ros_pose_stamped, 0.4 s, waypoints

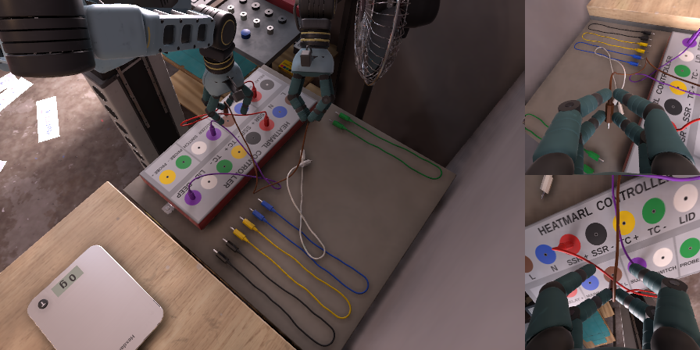R 314 21 101, 4 -3 -100, -34 -94 1, 43, tips 19 -30 131, 19 30 131, -19 9 126, -19 -8 126. L 490 95 148, 39 -56 -73, -90 -42 -15, 0, tips 19 8 131, 19 -9 131, -19 -17 134, -19 6 130. Base. Camera 745 -328 751, -34 35 -87, 77 64 -4
right_pose: {position: {x: 0.3138, y: 0.0209, z: 0.1011}, orientation: {x: 0.985, y: -0.173, z: 0.021, w: 0.011}}
right_gripper: {position: 0.0432}
right_thumb: {thumb_x: 0.0186, thumb_y: -0.0295, thumb_z: 0.1309}
right_index: {index_x: 0.0186, index_y: 0.0299, index_z: 0.1309}
right_middle: {middle_x: -0.0186, middle_y: 0.0087, middle_z: 0.1260}
right_ring: {ring_x: -0.0186, ring_y: -0.0080, ring_z: 0.1256}
left_pose: {position: {x: 0.4904, y: 0.0952, z: 0.1476}, orientation: {x: 0.769, y: -0.523, z: 0.342, w: 0.134}}
left_gripper: {position: 0.0004}
left_thumb: {thumb_x: 0.0186, thumb_y: 0.0081, thumb_z: 0.1313}
left_index: {index_x: 0.0186, index_y: -0.0086, index_z: 0.1312}
left_middle: {middle_x: -0.0186, middle_y: -0.0170, middle_z: 0.1338}
left_ring: {ring_x: -0.0186, ring_y: 0.0065, ring_z: 0.1296}
base: {forward: 0.0000, left: 0.0000, turn_left: 0.000}

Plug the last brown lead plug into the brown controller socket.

right_pose: {position: {x: 0.3140, y: 0.0209, z: 0.1013}, orientation: {x: 0.984, y: -0.174, z: 0.020, w: 0.010}}
right_gripper: {position: 0.0436}
right_thumb: {thumb_x: 0.0186, thumb_y: -0.0293, thumb_z: 0.1309}
right_index: {index_x: 0.0186, index_y: 0.0301, index_z: 0.1310}
right_middle: {middle_x: -0.0186, middle_y: -0.0081, middle_z: 0.1162}
right_ring: {ring_x: -0.0186, ring_y: 0.0087, ring_z: 0.1157}
left_pose: {position: {x: 0.4907, y: 0.0956, z: 0.1472}, orientation: {x: 0.770, y: -0.522, z: 0.341, w: 0.135}}
left_gripper: {position: 0.0001}
left_thumb: {thumb_x: 0.0186, thumb_y: 0.0084, thumb_z: 0.1312}
left_index: {index_x: 0.0186, index_y: -0.0083, index_z: 0.1311}
left_middle: {middle_x: -0.0186, middle_y: -0.0046, middle_z: 0.1300}
left_ring: {ring_x: -0.0186, ring_y: -0.0050, ring_z: 0.1243}
base: {forward: 0.0006, left: 0.0000, turn_left: 0.000}
